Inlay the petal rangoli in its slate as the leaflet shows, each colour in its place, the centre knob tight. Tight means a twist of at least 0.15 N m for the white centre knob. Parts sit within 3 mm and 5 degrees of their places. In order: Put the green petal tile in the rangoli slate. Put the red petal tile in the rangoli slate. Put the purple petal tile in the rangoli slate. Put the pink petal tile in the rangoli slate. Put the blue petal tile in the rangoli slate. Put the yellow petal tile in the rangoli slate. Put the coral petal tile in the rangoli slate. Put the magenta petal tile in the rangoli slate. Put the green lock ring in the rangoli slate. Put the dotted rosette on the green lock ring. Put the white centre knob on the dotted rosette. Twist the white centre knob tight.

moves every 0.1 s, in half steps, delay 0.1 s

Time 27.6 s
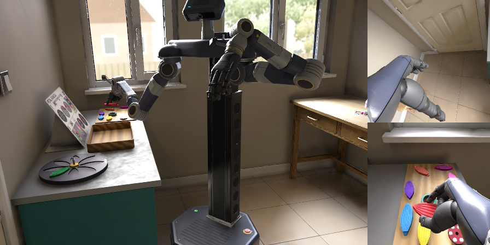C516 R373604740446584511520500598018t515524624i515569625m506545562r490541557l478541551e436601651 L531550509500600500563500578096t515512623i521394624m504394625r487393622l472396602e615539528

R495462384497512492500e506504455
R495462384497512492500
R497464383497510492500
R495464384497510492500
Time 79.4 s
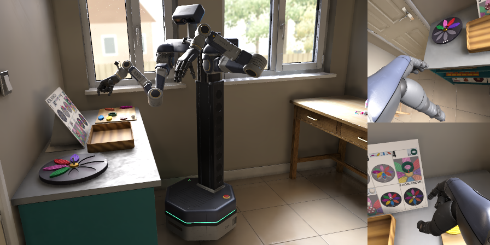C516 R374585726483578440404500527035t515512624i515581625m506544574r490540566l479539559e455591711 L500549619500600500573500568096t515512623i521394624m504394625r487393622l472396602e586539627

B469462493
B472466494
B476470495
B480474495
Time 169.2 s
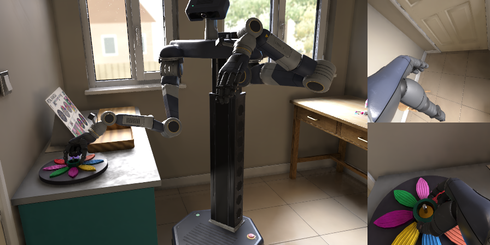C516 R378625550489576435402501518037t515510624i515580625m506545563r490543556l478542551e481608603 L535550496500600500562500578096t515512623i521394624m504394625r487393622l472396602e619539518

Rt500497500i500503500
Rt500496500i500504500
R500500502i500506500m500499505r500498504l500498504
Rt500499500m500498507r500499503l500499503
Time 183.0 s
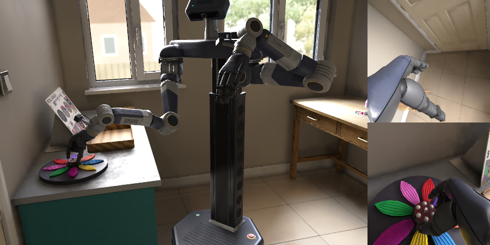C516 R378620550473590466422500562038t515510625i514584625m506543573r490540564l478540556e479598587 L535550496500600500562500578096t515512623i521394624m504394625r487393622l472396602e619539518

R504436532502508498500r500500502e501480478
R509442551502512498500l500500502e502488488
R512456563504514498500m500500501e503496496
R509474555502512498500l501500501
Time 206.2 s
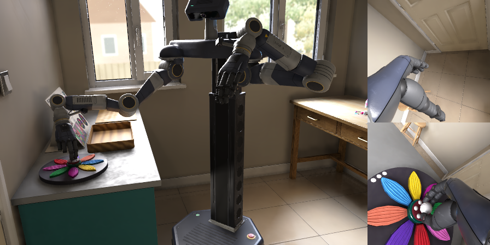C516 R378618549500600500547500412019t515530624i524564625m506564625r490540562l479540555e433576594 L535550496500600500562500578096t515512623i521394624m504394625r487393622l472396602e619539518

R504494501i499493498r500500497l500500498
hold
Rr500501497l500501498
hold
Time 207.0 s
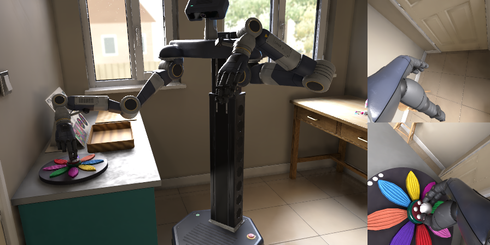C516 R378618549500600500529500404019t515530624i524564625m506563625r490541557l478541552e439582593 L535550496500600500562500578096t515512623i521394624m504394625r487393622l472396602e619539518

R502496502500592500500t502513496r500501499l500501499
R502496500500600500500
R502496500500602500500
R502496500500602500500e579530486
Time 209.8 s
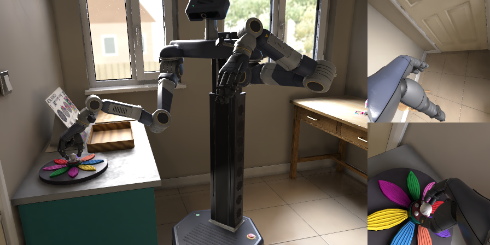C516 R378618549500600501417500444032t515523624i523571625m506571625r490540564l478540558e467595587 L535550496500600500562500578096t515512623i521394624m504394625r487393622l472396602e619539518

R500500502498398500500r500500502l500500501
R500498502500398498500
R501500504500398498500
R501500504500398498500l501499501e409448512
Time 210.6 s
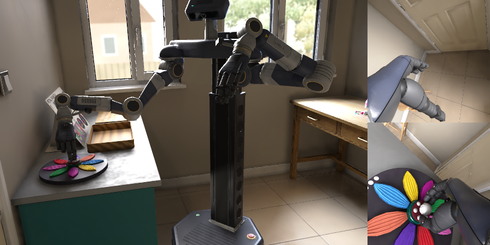C516 R378618549499600499542499409031t515524624i523570625m506570625r490540566l479539560e436578593 L535550496500600500562500578096t515512623i521394624m504394625r487393622l472396602e619539518

Rt500512500i500488500m500488500
Rt500502499i500499499m500499499
Rt501507497i499499498m500499497r500500498l500500498
Rt502513496i499496498m500497497r500500497l500500497
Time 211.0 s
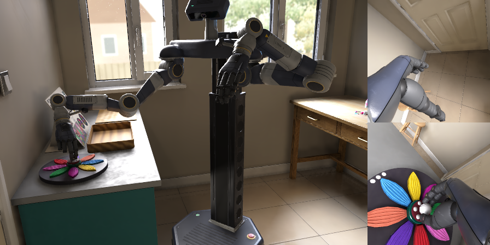C516 R378618549499600500546500411021t515529624i524565625m506564625r490540566l479539559e434577593 L535550496500600500562500578096t515512623i521394624m504394625r487393622l472396602e619539518

Rt502513496m500495498r500500497l501500497
R502498502500504500500t501513496i499493498m499494498r500500497l501501497
R502498502500526500500m499493498r500500497
R502498500500552500500r500500497l500500498
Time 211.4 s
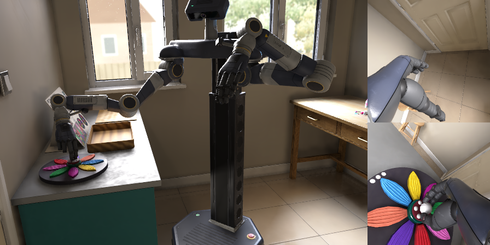C516 R378618550499600500539500408019t515530624i524564625m506564625r490540562l479540555e436579593 L535550496500600500562500578096t515512623i521394624m504394625r487393622l472396602e619539518

R502498500500576500500i499493498r500500497l500500498e568550479
R502498500500592500500
R502498502500600500500m500495498r500501497l500501498
R502498502500602500500
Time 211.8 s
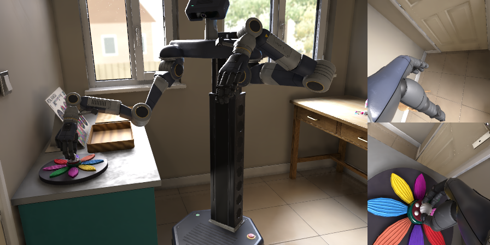C516 R378618549500600500475500403019t514530624i524564625m506563625r490540559l479540553e453590589 L535550496500600500562500578096t515512623i521394624m504394625r487393622l472396602e619539518

R500498500500602500500e579528486
R500498500500602500500t503513497m500494498r499501499l500501499
R500498502500602500500
R500498502502602500500
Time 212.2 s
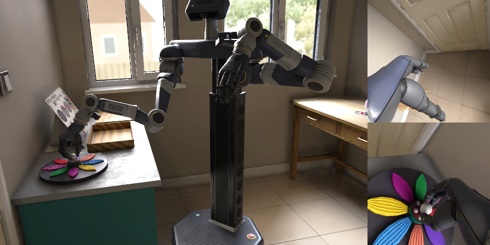C516 R378618549500600499415500448019t515530624i524564625m506564625r490541557l478541552e468595587 L535550496500600500562500578096t515512623i521394624m504394625r487393622l472396602e619539518

R500498500502600500500r500501499
R500498500502600502500
R500498500502602502500
R498498502502602500500
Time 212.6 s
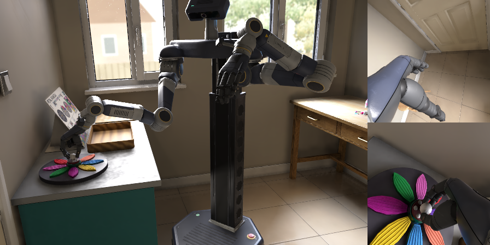C516 R379618549500600500402500521019t515530624i524564625m506564625r490542556l478542551e470589581 L535550496500600500562500578096t515512623i521394624m504394625r487393622l472396602e619539518

R498498502502600500500
R498498502502596500500
R498498502502584500500
R499498504500566500500t502511497i499495498m500495498
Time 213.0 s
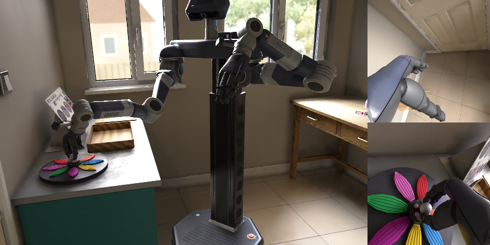C516 R378618549501600500439500579019t515530624i524564625m506564625r490542556l478542551e458574575 L535550496500600500562500578096t515512623i521394624m504394625r487393622l472396602e619539518

R499498504500540500500t501504499i500498499m500498499
R501498504500512500500t500499500i500501500m500501500
R501498504498480500500t500498500i500502500m500502500
R501498504498452498500t501497500i500504500m500503500e554546497
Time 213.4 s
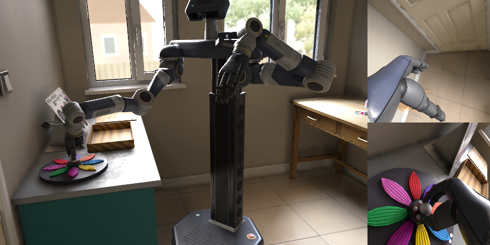C516 R378618549500600500448500586022t514527624i524565625m506565625r490542556l478542551e455571575 L535550496500600500562500578096t515512623i521394624m504394625r487393622l472396602e619539518

R500500502500426498500t500497500i500505500m500504500
R502500502500408500500t500496500m500505500r500498503l500499503
R502500504500400502500t500497500r500498506
R501498504500398502500i500501500r500500505l501497504
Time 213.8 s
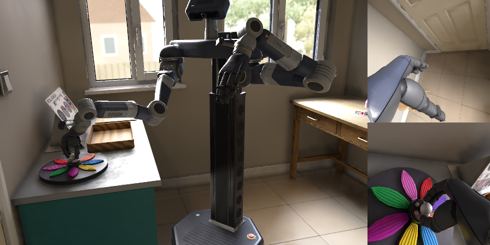C516 R379618549501600500407501537031t515524624i524570625m506570625r490540559l478541554e469586578 L536550496500600500562500578096t515512623i521394624m504394625r487393622l472396602e619539518

R499498504500398502500r500500503l501498503
R499500504500400500500r500500502l501499503
R499500504500400500500r500500502
R500500502498398500500r500500502l500500502
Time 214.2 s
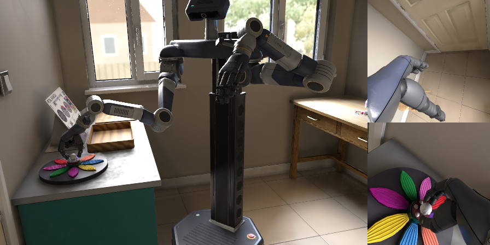C516 R378618549500600501407500463032t515523624i524570625m506571625r490541563l479539557e470594585 L535550496500600500562500578096t515512623i521394624m504394625r487393622l472396602e619539518

R500500502498398500500r500500502e451496512
R500500502498398498500r500500502l500500502
R500500502500398498500
R501500504500398498500
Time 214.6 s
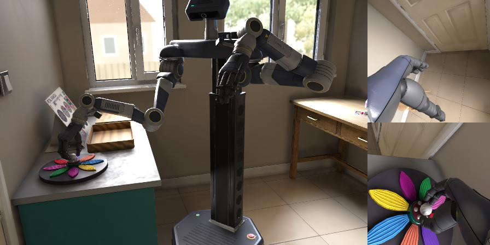C516 R378618549499600501459500409032t515523624i524570625m506571625r490541566l479539559e457592588 L535550496500600500562500578096t515512623i521394624m504394625r487393622l472396602e619539518

R501498504498398498500e409450512
R501498504498400498500
R501498504500412498500
R501498504500432498500t500503500i500498500m500497500
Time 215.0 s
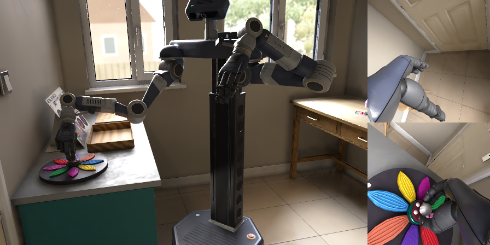C516 R378619549499600500529500404032t515523624i524570625m506571625r490541566l479539560e439581591 L535550496500600500562500578096t515512623i521394624m504394625r487393622l472396602e619539518

R501496504498462500500t500512500i500490500m500489500
R502498504500488500500m500489500
Rt500507500i499493500m500493500
Rt501504498i499502499m500501498l500500499
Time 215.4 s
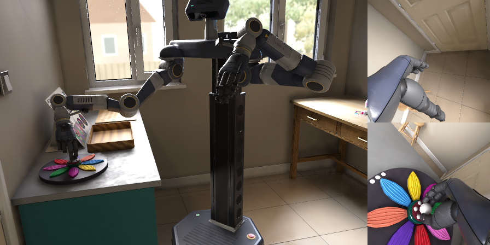C516 R378618549499600500545500411020t514529625i524563626m506563626r490541566l479539560e435576593 L535550496500600500562500578096t515512623i521394624m504394625r487393622l472396602e619539518

Rt502510496i499500498m500499497r500500497l501500498
Rt502514495i499497498m500497497l501500497
R502498502498502500500t502512496r500500497
R502496500498522500500t502512497i499494500m500494499r500500497l501500497
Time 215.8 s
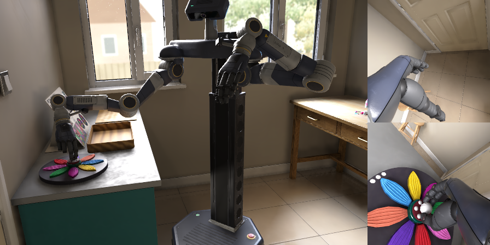C516 R378619550500600499544500410019t514531624i524565624m506565624r490541563l479539557e435577593 L535550497500600500562500578096t515512623i521394624m504394625r487393622l472396602e619539518

R502496500500548500500i499494499r500500497
R502498500500574500500m500494498r500500497l500501498
R502498500500592500500r500500497l500500498e584552477
R502498500500600500500
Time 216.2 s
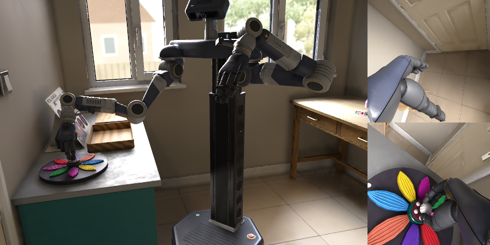C516 R378618549500600500495500400019t514530624i524564625m506563625r490541559l479539554e448587589 L535550497500600500562500578096t515512623i521394624m504394625r487393622l472396602e619539518

R500498500500602500500i499496499r500501497l500501498
R500498502500602500500
R500498502500602500500e573518485
R500498500500602500500
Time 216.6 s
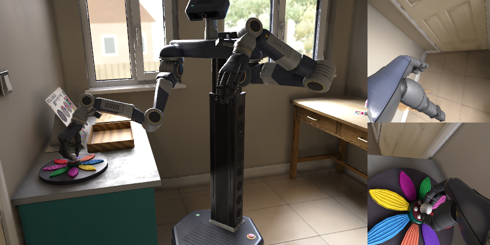C516 R378618549500600500427500431019t514530624i524564625m506564625r490541557l479540552e465594587 L535550496500600500562500578096t515512623i521394624m504394625r487393622l472396602e619539518

R500498500502602500500r499501499l500501499
R500498500502602500500
R500498502502602502500
R498498502502602502500
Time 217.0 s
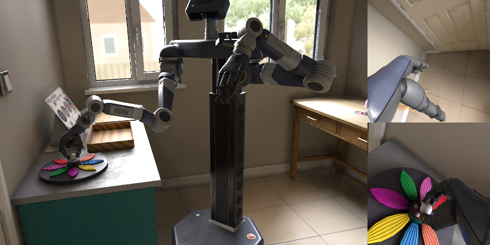C516 R379619549501600500400501501019t515530624i524565625m506564625r490542556l478541551e472591582 L535550496500600500562500578096t515512623i521394624m504394625r487393622l472396602e619539518

R498500502502602500500
R498498502500600500500
R498500502500598500500
R499498504502586500500
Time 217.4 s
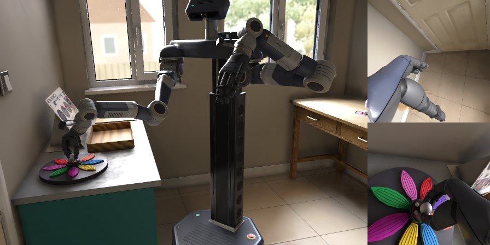C516 R378619549501600500428501569019t515530624i524565625m506564625r490542556l478541551e462578575 L536550496500600500562500578096t515512623i521394624m504394625r487393622l472396602e619539518

R499498504500570500500t501510497m500496499r500501500
R499498504500542500500t500504499i500498500m500498500
Rt500499500i500501500m500501500r500499500
R501498504498484498500t501499500i500502500m500502500r500499500
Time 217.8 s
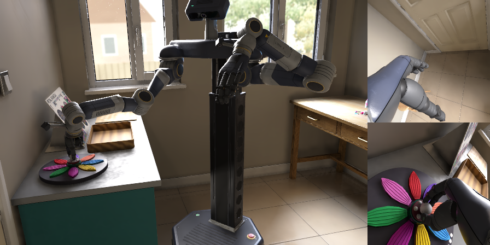C516 R378618549500600501455499589021t514529624i524565625m506564625r490542556l478541551e452568575 L535550496500600500562500578096t515512623i521394624m504394625r487393622l472396602e619539518

R501500504498456500500t501498500i500504500m500503500
R502500502498428500500t501497500i500505500m500504500e575568504
R502500502500408500500t500497500i500503500
R501498504500400502500t500497500m500502500r500499502l500499501
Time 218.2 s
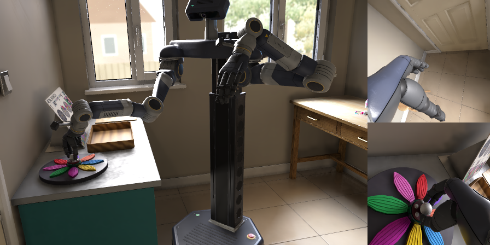C516 R378619549501600500418501557029t515525624i524569625m506568625r490542556l478541551e466581576 L536550496500600500562500578096t515512623i521394624m504394625r487393622l472396602e619539518

R501498504500398502500i500501500m500502500r500499504l500499503
R501500504500398500500l501498506
R498500502500398500500r500499506e507530523
R498498502500400500500l500500503
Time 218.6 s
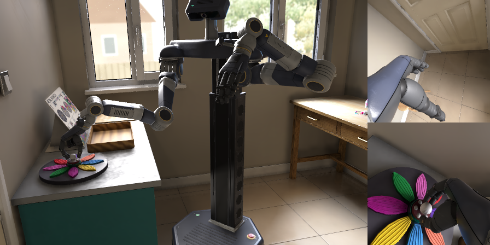C516 R378619549500600501401501484032t515524624i524570625m506570625r490540561l479539556e472592582 L535550496500600500562500578096t515512623i521394624m504394625r487393622l472396602e619539518

R501498504498400500500r500500504l500500503
R501500504498398500500r500500502
R498500502498398500500r500500502
R500502502500398498500e425474510
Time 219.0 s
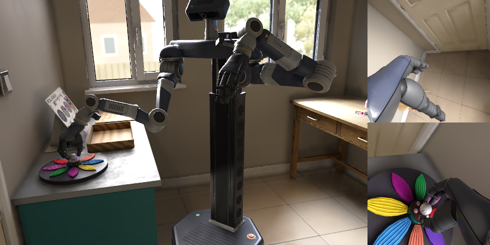C516 R378618549499600501440500420032t515524624i524570625m506570625r490540565l478539559e463593586 L535550496500600500562500578096t515512623i521394624m504394625r487393622l472396602e619539518

R500500502500398498500
R500498502498398498500
R501498504498398498500
R501498504500410498500
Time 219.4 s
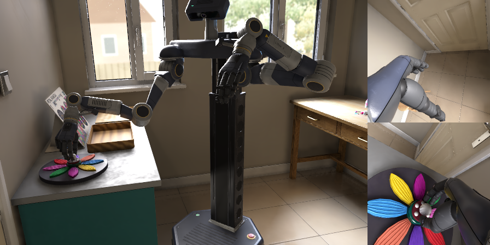C516 R378619549499600500512500401032t515524624i524570625m506570625r490540566l478539559e444584590 L535550496500600500562500578096t515512623i521394624m504394625r487393622l472396602e619539518

R501498506500430498500t500502500i500498500m500498500
R503498506500458498500t500511500i500490500m500490500
Rt500512500i500489500m500489500
R502498502t501505500i500494500m500495500
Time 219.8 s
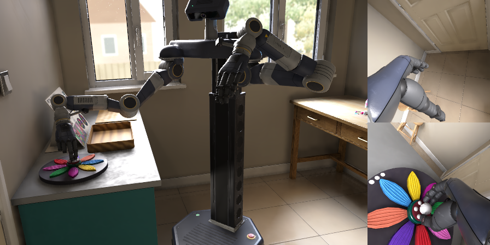C516 R378618549500600500545500410020t514529625i524564626m506564626r490540566l478539559e435577593 L535550496500600500562500578096t515512623i521394624m504394625r487393622l472396602e619539518

Rt501504498i499500499m500500499r500500499
Rt502510496i499498498m500498497r500500497l501501498
Rt502514495i499496498m500496497
Rr500500497l501501497
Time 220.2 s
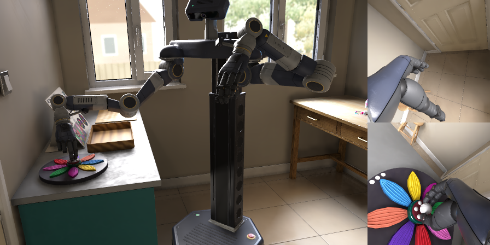C516 R378619549500600500544500410019t515530624i524565625m506565624r490540564l479540558e435577593 L535550496500600500562500578096t515512623i521394624m504394625r487393622l472396602e619539518

Ri499493498m500494498r500500497
R502498502498510502500r500500497l500500498
R502498502500534502500r500500497l500500498e532524484
R502498500500558500500t501513497r500500497l500500498
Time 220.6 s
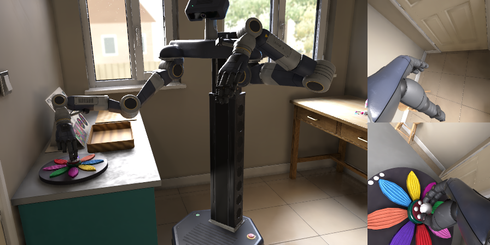C516 R378619549499600500534500406019t515530624i524564625m507564624r490540560l479540555e438580591 L535550496500600500562500578096t515512623i521394624m504394625r487393622l472396602e619539518

R502498500500582500500
R502498500500596500500i499495499r500501498l500501498
R500498500500600500500e587542483
R500498502500602500500
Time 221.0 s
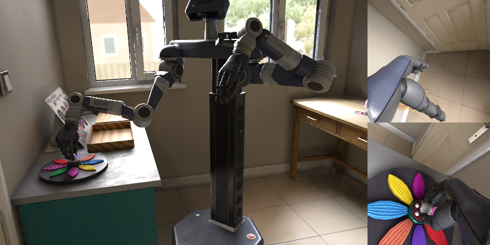C516 R378619549500600500468500405019t514530624i524564625m507564625r490541558l478541552e455590587 L535550496500600500562500578096t515512623i521394624m504394625r487393622l472396602e619539518

R500498502500602500500t503513496r500501499l500501498
R500498500500602500500
R500498500500602500500e556498479
R500498502500602500500i499494498r499501499
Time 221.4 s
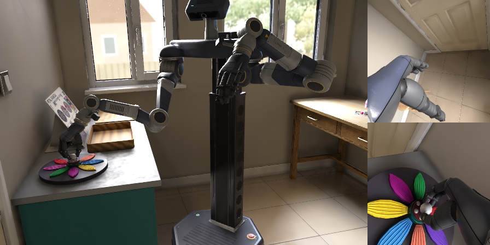C516 R379619549501600500411500454019t515530624i524564625m507564625r490541557l478542551e470593584 L535550496500600500562500578096t515512623i521394624m504394625r487393622l472396602e619539518

R500500500502602500500
R498498500502602502500
R498498502502602502500
R498498502502600500500
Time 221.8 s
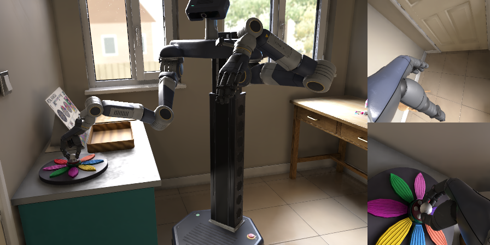C516 R379619549500600500404500529019t515530624i524564625m507564625r490542556l478542550e471587578 L536550496500600500562500578096t515512623i521394624m504394625r487393622l472396602e619539518

R498500502502598498500
R498498502502594500500
R499498504500580500500
R499498504500560500500t501508498i499496499m500496499r500501500
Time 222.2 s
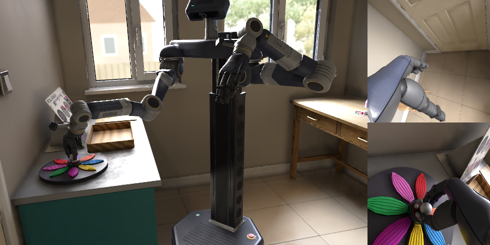C516 R378619549501600500444500583019t514530624i524564625m507564625r490542556l478542550e457572574 L535550496500600500562500578096t515512623i521394624m504394625r487393622l472396602e619539518

R501498504500532500500t500502500i500499500m500499500r500501500
R501498504498502500500t500499500i500501500m500501500r500499500
R501498504498470500500t501498500i500503500m500503500r500499500
R501500504500444500500t501497500i500504500m500504500e564556498
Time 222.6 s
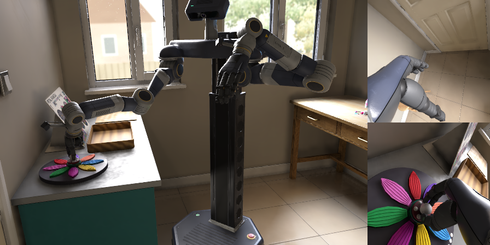C516 R378619549500600500447500585023t514528624i524565625m507566625r490542556l478542550e455571574 L535550496500600500562500578096t515512623i521394624m504394625r487393622l472396602e619539518

R502500502500420500500t500497500i500504500m500504500
R502500502500404500500
R501498504500400500500t500498500r500500503l500499503
R499498504500400500500t500498500i500501500m500501500r500499504
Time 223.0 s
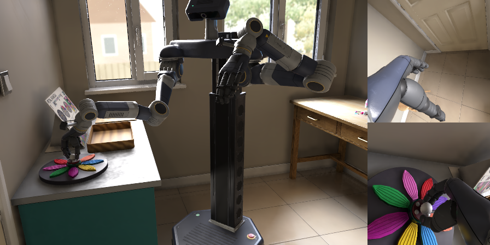C516 R379619549501600500406501534030t514525624i524569625m507569625r490542557l478542551e470586578 L536550496500600500562500578096t515512623i521394624m504394625r487393622l472396602e619539518

R499500504500398502500i500501500r500497504l501498506
R501500504498398502500r500499506l500499503
R501498504498398500500i500501500l501498503e482516518
R499498504500398500500t501499500l501499503
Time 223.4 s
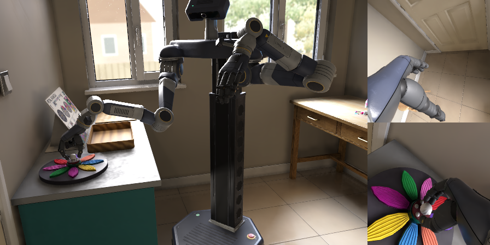C516 R379619549500600501409500459032t514523624i524570625m507570625r490540564l478539556e471593583 L535550496500600500562500578096t515512623i521394624m504394625r487393622l472396602e619539518

R498500502500398500500m500501500r500500502
R500502502500398498500
R500500502498398498500r500500501l500500501e421470510
R500500502498398498500
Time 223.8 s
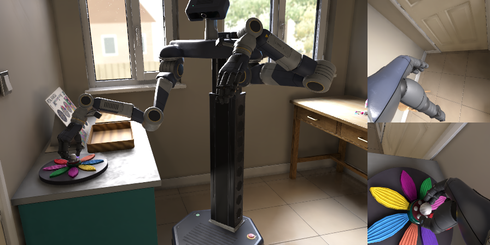C516 R378619549499600501462500408033t515523624i524571625m507571625r490540566l479539559e457590586 L535550496500600500562500578096t515512623i521394624m504394625r487393622l472396602e619539518

R502498502498398498500
R502498504500402498500
R501498504500418498500
R501498504500440498500t500506500i500496500m500495500
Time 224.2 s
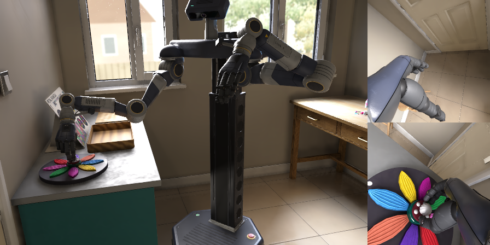C516 R378619549499600500531500405033t515523624i524571625m507571625r490540566l479539559e439580591 L535550496500600500562500578096t515512623i521394624m504394625r487393622l472396602e619539518

R502498504500470498500t500512500i500489500m500489500
Rt500512500i500489500m500489500
Rt500500499i499500500m500501500
Rt501504498i499502499m499501499r500500499l500500499
